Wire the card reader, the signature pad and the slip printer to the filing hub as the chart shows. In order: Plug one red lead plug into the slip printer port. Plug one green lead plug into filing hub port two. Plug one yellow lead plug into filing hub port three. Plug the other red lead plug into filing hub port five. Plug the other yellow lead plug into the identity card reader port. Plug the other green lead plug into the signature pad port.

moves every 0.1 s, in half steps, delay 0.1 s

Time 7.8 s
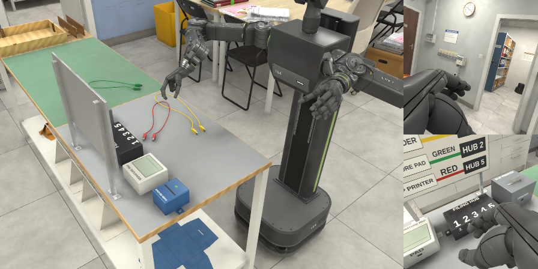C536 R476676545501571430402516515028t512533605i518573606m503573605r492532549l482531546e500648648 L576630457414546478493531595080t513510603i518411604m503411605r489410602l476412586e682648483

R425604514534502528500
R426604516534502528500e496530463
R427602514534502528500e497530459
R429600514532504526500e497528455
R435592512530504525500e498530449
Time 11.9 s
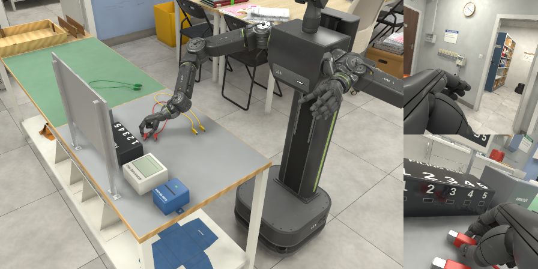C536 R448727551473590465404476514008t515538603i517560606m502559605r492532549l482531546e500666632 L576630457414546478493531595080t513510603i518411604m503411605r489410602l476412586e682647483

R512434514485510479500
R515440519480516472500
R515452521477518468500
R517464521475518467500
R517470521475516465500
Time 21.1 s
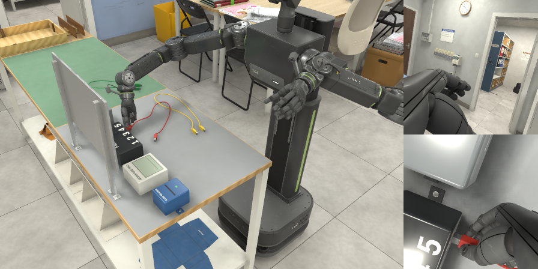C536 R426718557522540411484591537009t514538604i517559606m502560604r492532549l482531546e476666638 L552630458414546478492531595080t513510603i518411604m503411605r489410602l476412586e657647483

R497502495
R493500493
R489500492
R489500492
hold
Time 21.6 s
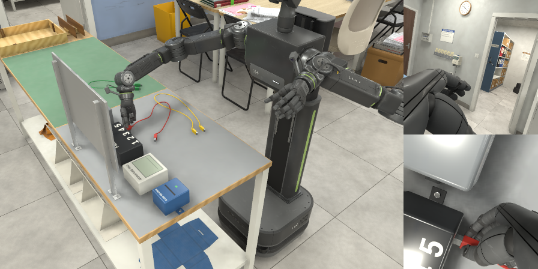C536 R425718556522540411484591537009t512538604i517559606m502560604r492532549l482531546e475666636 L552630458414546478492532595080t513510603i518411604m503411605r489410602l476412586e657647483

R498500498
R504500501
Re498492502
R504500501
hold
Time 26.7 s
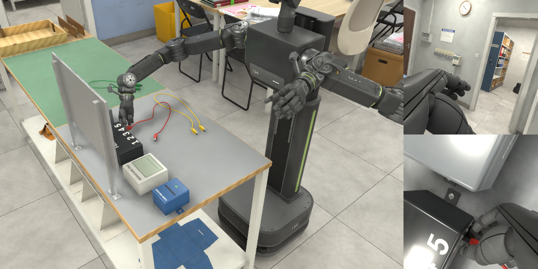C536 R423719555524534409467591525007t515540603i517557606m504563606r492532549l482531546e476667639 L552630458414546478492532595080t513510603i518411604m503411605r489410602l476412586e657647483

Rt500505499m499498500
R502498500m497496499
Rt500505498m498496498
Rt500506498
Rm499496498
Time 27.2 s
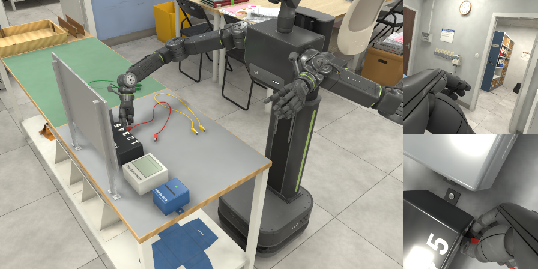C536 R424719555524534409467591525007t514541603i517558606m504563606r492532549l482531546e476667640 L552630458414546478492531595080t513510603i518411604m503411605r489410602l476412586e657647483

Ri501497500m499495498
R509494508m499494498
R525488520
R539484531501498504500
R548482538505494509500t501506498i500495499m502500501
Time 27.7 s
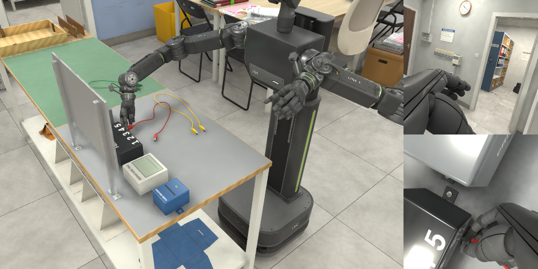C536 R425718557523534409467591525006t514541604i518558606m502561605r492532549l482531546e476667642 L552631457414546478492531595080t513510603i518411604m503411605r489410602l476412586e657647483

R543484536509490518500t502506498i500494499m503500501
R530490527514484527500m504500501
R517496519516482535500m502498500
R510498514518480539500m500497499
R510498512518480539500m497496498
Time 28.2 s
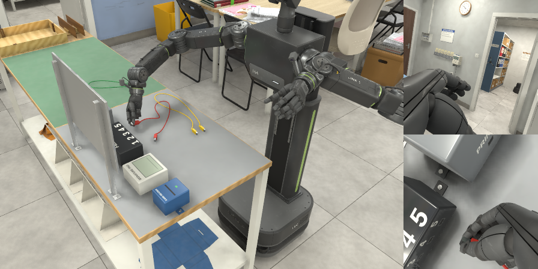C536 R432716563524545414450582529006t515541604i519557606m506562606r492532549l482531546e478663653 L552630458414546478492531595080t513510603i518411604m503411605r489410602l476412586e657647483

R510498512518480539500
R510498512518480539500e502486512
R510498512517480541500e502486512
R510498512519480542500
R510500512519480542500
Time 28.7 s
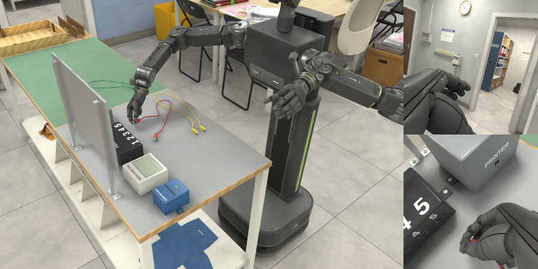C536 R434716565520562424424559529006t515541604i518557606m503561605r492532549l482531546e479660657 L552630458414546478492531595080t513510603i518411604m503411605r489410602l476412586e657647483

R511500510520480540500
R511500510518480539500
R510500512518480539500
R510500512517480541500
R510500512517480541500
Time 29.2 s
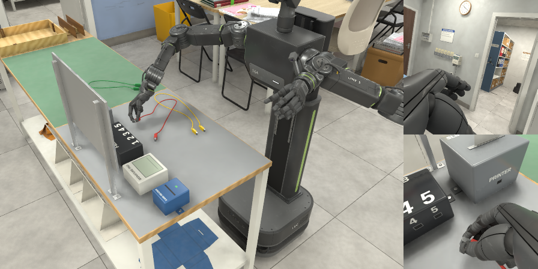C536 R435717568509577436407530523006t515541604i518557606m503561605r492532549l482531546e480660659 L552630458414546478492531595080t513510603i518411604m503411605r489410602l476412586e657647483

R512500512517480541500
R512500512519480542500
R512500512520480540500
R510502512518480539500
R511502510518480539500
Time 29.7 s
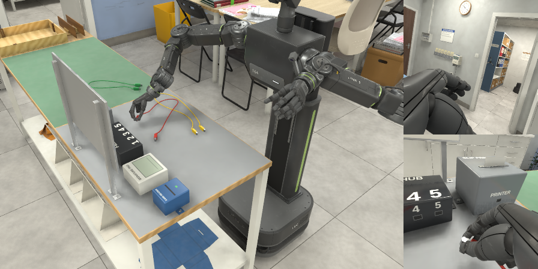C536 R437718571494585448401499510006t515541604i518557606m503561605r492532549l482531546e481661662 L552630458414546478492531595080t513510603i518411604m503411605r489410602l476412586e657647483

R512502510517480541500e503504505
R512504512517480541500
R512506512518482539500
R510512512516484535500
R509524510512488526500
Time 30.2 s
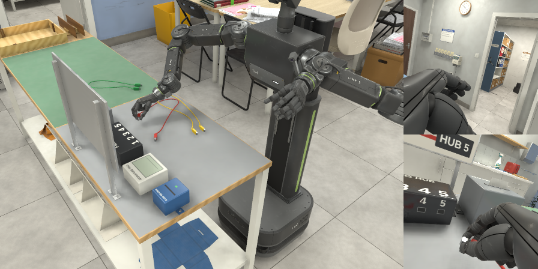C536 R438719573475587457405470494006t515541604i518557606m503560605r492532549l482531546e482662664 L552630458414546478492531595080t513510603i518411604m503411605r489410602l476412586e657647483

R505536505507492517500
R504542503
R502540502
R502528502
R502516502
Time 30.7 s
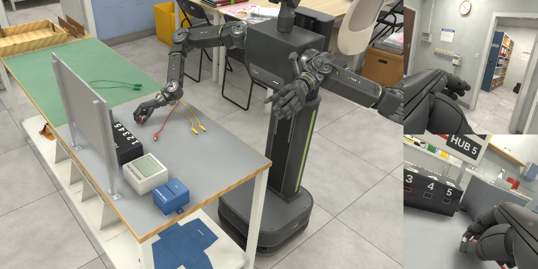C536 R439726574468586459409461488006t515541604i518557606m503560605r492532549l482531546e483666663 L552630458414546478492531595080t513510603i518411604m503411605r489410602l476412586e657647483

hold
Rt500506498m501501501
R502502500500500500500
Rt499505498
Rt498505498
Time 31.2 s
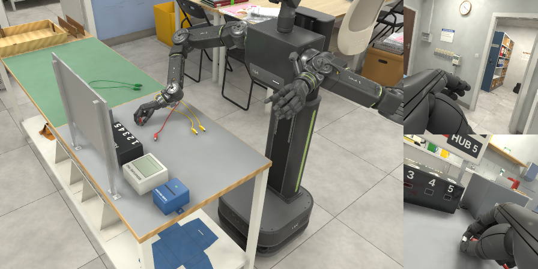C536 R439727574468586459409460488006t515542604i519558606m504562606r492532549l482531546e483667662 L552630458414546478492531595080t513510603i518411604m503411605r489410602l476412586e657647483

Rm500498499
Rt496496500i500507500m500506500
Rt494490500i500515500m500512500
Ri500516500m501513500
Rt495488500i500514499m500509500
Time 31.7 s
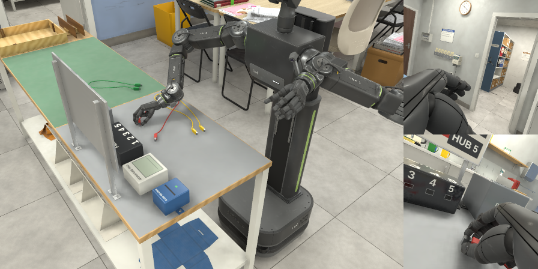C536 R439727574468585459409460488016t513541602i519568607m504571606r492532549l482531546e483667662 L552630457414546478492531595080t513510603i518411604m503411605r489410602l476412586e657647483

Rt496484501i500503500m500501500
Rt498480502i500498500m500498500
Rt500481503i500496500m500497500
Rt503486505i500497500
R502504502t504489505
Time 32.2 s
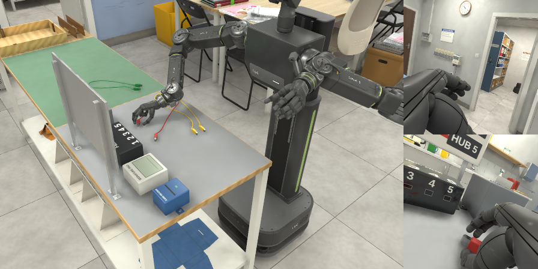C536 R439727574468585459409460488028t512532601i519573606m504573606r492532549l482531546e483667662 L552630458414546478492531595080t513510603i518411604m503411605r489410602l476412586e657647483

Rt504489505
hold
Rt501488503
Rt499489503
Rt497489503
Rt496489503
Rt496495503i499501499m499500499
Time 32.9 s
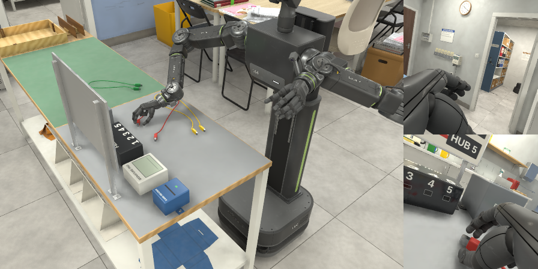C536 R439726574468585459409460488027t514533603i518572606m504573606r492532549l482531546e483666663 L552630458414546478492531595080t513510603i518411604m503411605r489410602l476412586e657647483

Rt496498502
Rt497501502
Rt497501501
hold
Rt498495501
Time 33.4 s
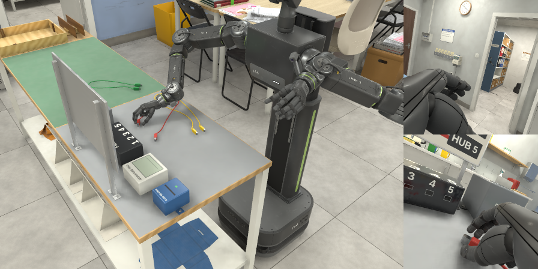C536 R439727574468586459409460488022t513539603i518573606m503573605r492532549l482531546e483667662 L552630457414546478492531595080t513510603i518411604m503411605r489410602l476412586e657647483

Rt499490501
Rt499484501
Rt500484501
Rt500484501
Rt500487502
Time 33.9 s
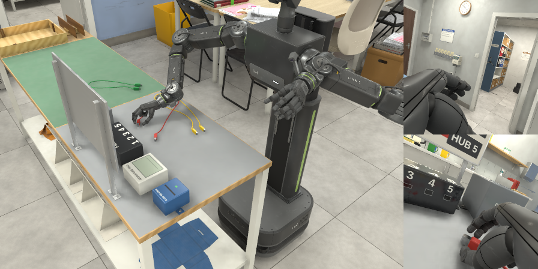C536 R438727574468585459409460488026t514535601i518573605m503573605r492532549l482531546e483667662 L552630458414546478492531595080t513510603i518411604m503411605r489410602l476412586e657647483

Rt499489502
Rt498491502
Rt496491502
R502500500t495491502
R502488500t494491502
R502472502
R502454502t496492502
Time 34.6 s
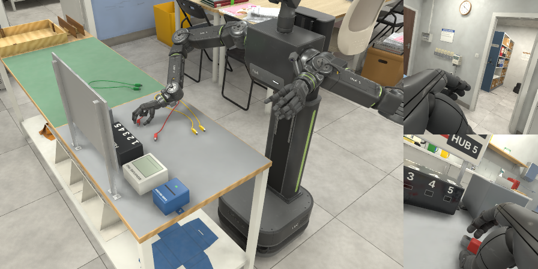C536 R439726574468586459409460488032t511528601i518573605m503573605r492532549l482531546e483667662 L552630457414546478492531595080t513510603i518411604m503411605r489410602l476412586e657647483

R500442502t498495500
R502444500t498497500
R502454500e499478508
R502470500t498500500e497482504
hold
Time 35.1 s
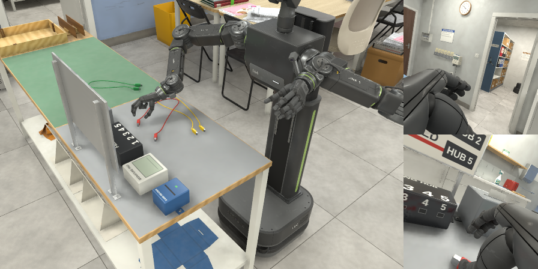C536 R439716574468586459409460488039t508521602i518573605m503573605r492532549l482531546e483662665 L552630458414546478492531595080t513510603i518411604m503411605r489410602l476412586e657647483

hold
hold
hold
B500504500
B500515500
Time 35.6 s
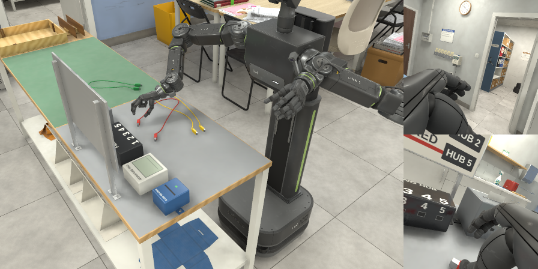C536 R439715574468586459409460488039t506522602i518573605m503573605r492532549l482531546e483661665 L552630458414546478492532595080t513510603i518411604m503411605r489410602l476412586e657647483

B500530500
B500543500
B500552500
B500555501
B500552501
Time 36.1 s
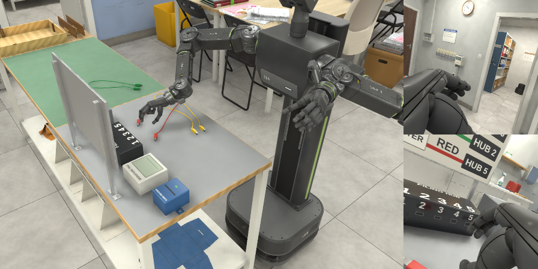C536 R451715558468586459409460488039t506522602i518573605m503573605r492532549l482531546e493661652 L565631441414546478492531595080t513510603i518411604m503411605r489410602l476412586e668648470

B501543500
B501530500
B500515500
hold
hold
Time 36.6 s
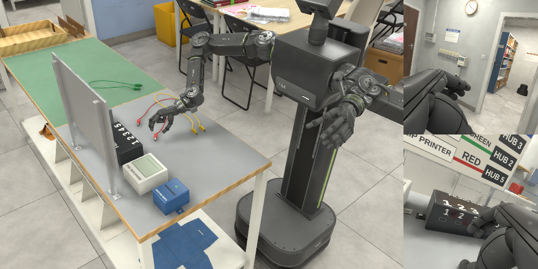C536 R462715544468586460409460488039t506522602i518573605m503573605r492532549l482531546e505661636 L575631428414546478492531595080t513510603i518411604m503411605r489410602l476412586e680647454

hold
R502498498
hold
hold
hold
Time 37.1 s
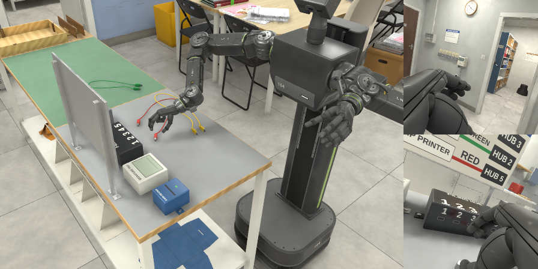C536 R461715545468586459409460488039t506522602i518573605m503573605r492532549l482531546e505661636 L575631428414546478492531595080t513510603i518411604m503411605r489410602l476412586e680647454

hold
hold
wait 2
R502498500
R503496494
R504494487e501518494
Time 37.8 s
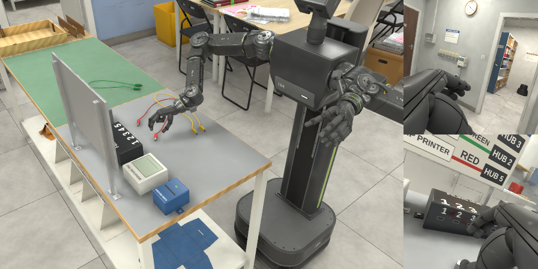C536 R461715545468586459409460488039t506522602i518573605m503573605r492532549l482531546e505661636 L574630429414546478492531595080t513510603i518411604m503411605r489410602l476412586e680647454

R508490479498500498500e504532490
R508488475497502495500e508544491
R508488477497504493500e512554492
R504488487495508491500e519562495
R500492498496510489500e525566498
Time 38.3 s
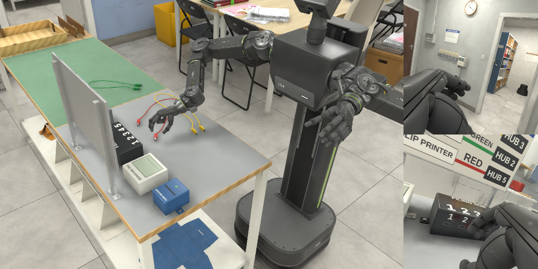C536 R462713540470586459408463490039t506522602i518573605m503573605r492532549l482531546e506667635 L574630429414546478492531595080t513510603i518411604m503411605r489410602l476412586e680647454

R495494515498512488500e534568506
R491498531498514488500e537566508
R487502544500516488500e540560513
R485506552500516488500e540552515
R485508552502516490500e536542514
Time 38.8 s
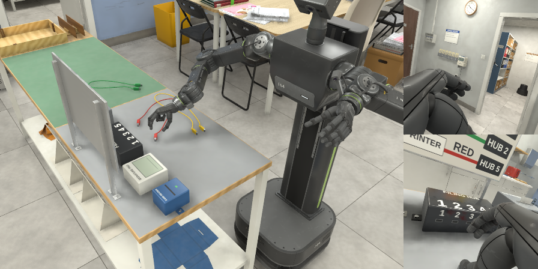C536 R461713545475588460404472499039t506522602i518573605m503573605r492532549l482531546e513680636 L574630429414546478492531595080t513510603i518411604m503411605r489410602l476412586e680647454

R489508543501512492500e529530511
R493504527e517518505
R498502514
hold
hold
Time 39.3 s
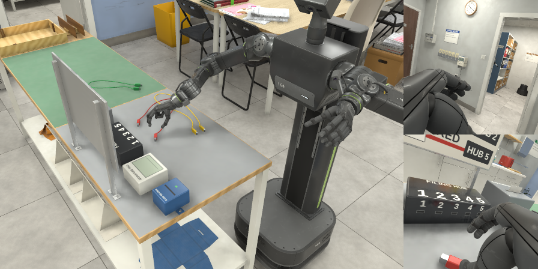C536 R459714552476590462403476505039t506522602i518573605m503573605r492532549l482531546e518686639 L574630429414546478492531595080t513510603i518411604m503411605r489410602l476412586e680647454

hold
Rt503499502
Rt505510502
Rt505511502
hold
Rt502505500
R502498502
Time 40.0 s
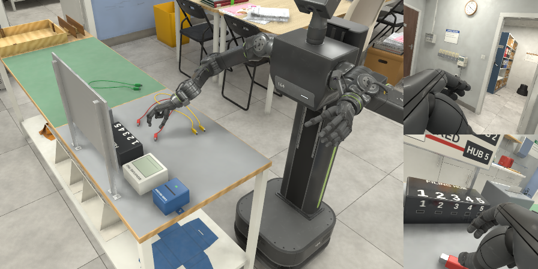C536 R459714551476590462403476505030t511531605i518573605m503573605r492532549l482531546e518686639 L574630429414546478492531595080t513510603i518411604m503411605r489410602l476412586e680647454

hold
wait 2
R502516500500502500500
R502536500
R502554500
R502558502
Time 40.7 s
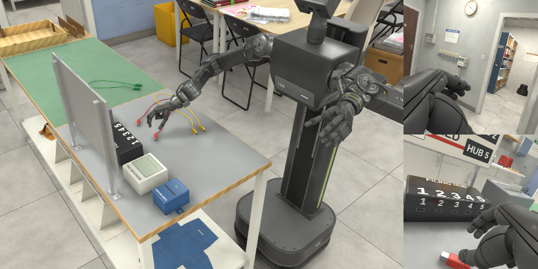C536 R459716551476590463403476505028t512532605i518573605m503573605r492532549l482531546e519687638 L574630429414546478492531595080t513510603i518411604m503411605r489410602l476412586e680647454

R502554502
R502544502
R502528502
hold
hold
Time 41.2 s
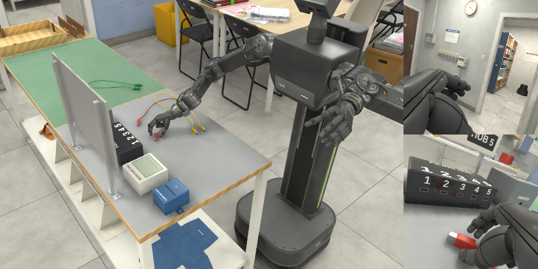C536 R459726552476590463403476506027t513534604i518573605m503573605r492532549l482531546e521691637 L575630429414546478492531595080t513510603i518411604m503411605r489410602l476412586e680647454

Rt499499500
Rt499499499
Rt498499498
Rt499499500i500487500m500488500
Rt502511496
